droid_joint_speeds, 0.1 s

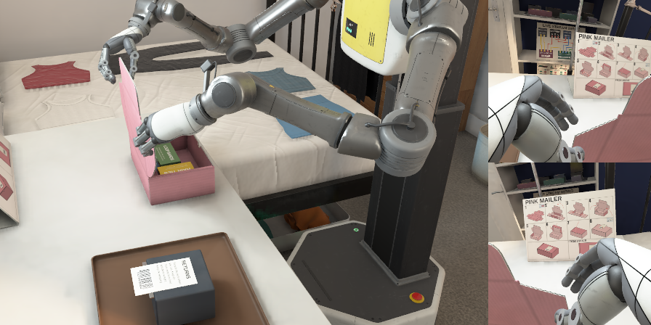R joints 36 31 -12 100 47 -71 54, 748 -196 1001, 8 66 -75, 99 -13 -1, 32, tips 15 27 134, 25 75 135, 6 75 135, -11 75 131. L joints 42 51 -38 104 53 -51 74, 740 188 1001, 9 -66 -74, -99 -14 1, 32, tips 15 -27 134, 25 -74 136, 7 -75 135, -12 -75 131. Torso joints 734. Base. Camera 948 1263 1578, -31 -80 -51, -94 35 1

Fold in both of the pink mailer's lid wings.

[-0.06, -0.15, -0.12, -0.05, -0.19, 0.13, 0.03, 0.79, 0.000, 0.000, 0.000, 0.000, 0.000, 0.000, 0.000, 0.000, 0.000, 0.000, 0.000, 0.000, -0.06, -0.21, -0.08, -0.08, -0.27, 0.04, 0.08, 0.78, 0.000, 0.000, 0.000, 0.000, 0.000, 0.000, 0.000, 0.000, 0.000, 0.000, 0.000, 0.000, 0.001, 0.000, 0.000, 0.00]
